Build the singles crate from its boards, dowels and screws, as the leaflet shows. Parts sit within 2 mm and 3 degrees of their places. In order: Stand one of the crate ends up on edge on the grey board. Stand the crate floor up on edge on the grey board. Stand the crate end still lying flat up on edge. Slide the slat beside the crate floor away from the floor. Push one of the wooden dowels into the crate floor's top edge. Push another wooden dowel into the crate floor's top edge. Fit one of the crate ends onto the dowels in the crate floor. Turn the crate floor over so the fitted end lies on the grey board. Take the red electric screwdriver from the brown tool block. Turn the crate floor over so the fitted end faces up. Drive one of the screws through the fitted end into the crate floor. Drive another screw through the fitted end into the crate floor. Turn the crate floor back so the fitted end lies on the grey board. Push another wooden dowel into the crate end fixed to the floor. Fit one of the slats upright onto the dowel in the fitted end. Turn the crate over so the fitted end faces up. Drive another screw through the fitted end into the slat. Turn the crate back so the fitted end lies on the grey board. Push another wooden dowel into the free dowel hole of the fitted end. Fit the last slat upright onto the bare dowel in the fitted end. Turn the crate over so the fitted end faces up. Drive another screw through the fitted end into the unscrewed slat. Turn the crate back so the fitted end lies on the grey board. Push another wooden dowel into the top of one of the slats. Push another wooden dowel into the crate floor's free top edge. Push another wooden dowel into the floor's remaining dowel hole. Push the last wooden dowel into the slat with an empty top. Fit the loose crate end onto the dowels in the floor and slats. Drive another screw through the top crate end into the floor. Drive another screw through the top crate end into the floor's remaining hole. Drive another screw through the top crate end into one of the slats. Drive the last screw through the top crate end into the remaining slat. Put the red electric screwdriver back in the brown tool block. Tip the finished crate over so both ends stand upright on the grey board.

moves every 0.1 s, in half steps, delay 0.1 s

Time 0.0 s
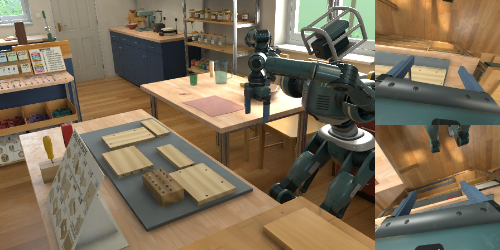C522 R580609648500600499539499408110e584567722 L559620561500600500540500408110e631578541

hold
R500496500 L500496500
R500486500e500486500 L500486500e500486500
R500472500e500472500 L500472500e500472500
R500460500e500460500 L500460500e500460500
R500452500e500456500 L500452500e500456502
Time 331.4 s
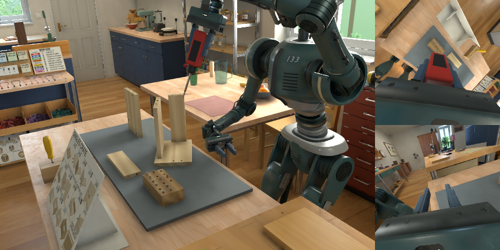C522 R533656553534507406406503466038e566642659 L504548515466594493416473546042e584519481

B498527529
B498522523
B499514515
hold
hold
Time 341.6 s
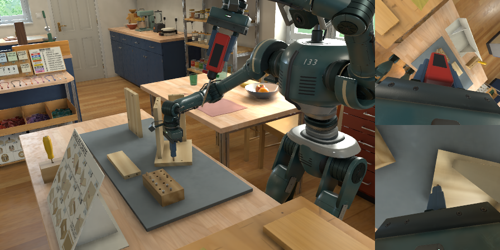C522 R474669583499600500460500592000e523617641 L517547493466594490412472538042e600519467

hold
hold
hold
hold
hold
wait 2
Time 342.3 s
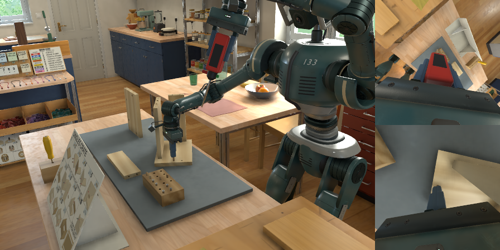C522 R474669583499600500460500592000e523617641 L517547493466594490412472538042e600519467

R500504502
hold
R500500500
R500496498
R501488490
R501478480
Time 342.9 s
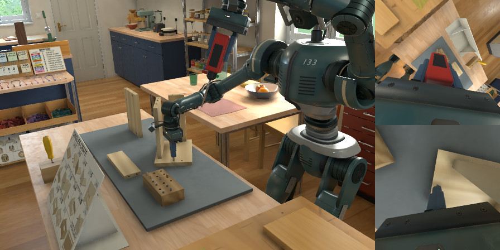C522 R474669583499600500460500592000e523617641 L517548493466594490412472538042e600519467

R503478461502502498500
R503482443501502496500
R500486436499500496500
R499488444
R499492462500500498500
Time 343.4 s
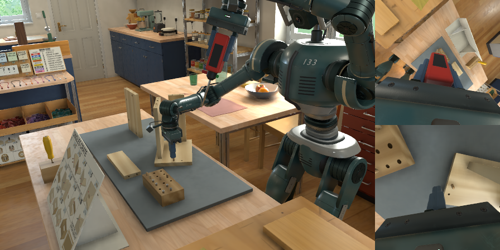C522 R474664570502600500461501592000e519617631 L517548493466594490412472538042e600519467

hold
R499500496
hold
hold
R500496500 L500494500
R500482500e502488500 L500480500e500482500
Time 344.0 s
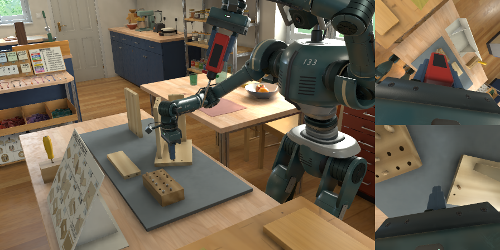C522 R474663567503600500461501592000e517618627 L517547493466594490412472538042e600519467

R500468500e504470499 L502466502e500466500
R500462500e502462500 L502460502e502458498
R502472502e502470500 L502468500e500468500
R500486500e500484502 Le500484500
Re500496500
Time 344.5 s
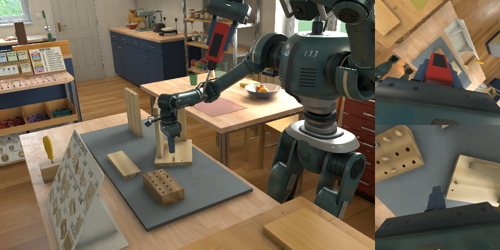C522 R474656567502600500461501592000e518611626 L517540493466594490412472538042e600512467

L500498500
hold
hold
hold
B500500506
B500500516
